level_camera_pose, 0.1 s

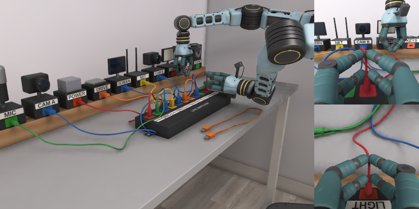R 123 296 1324, 6 100 -4, -61 0 -79, 0, tips 18 -4 130, 19 10 130, -19 13 130, -19 -5 128. L 203 275 1138, -78 -9 62, 62 4 79, 1, tips 19 7 131, 19 -10 130, -19 -8 129, -19 9 130. Base. Camera 369, 0 32 95, 100 0 0
R531574581506600496439500421000t500500500i500500500m500500500r500500500 L551569535422491562562504579001t500500500i500500500m500500500r500500500 B500500500

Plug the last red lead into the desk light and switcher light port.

R529574582505600496438500421000t500504498i500495498m500488495r500514492 L550571535422492562562504579000t500490496i500513494m500518490r500483491
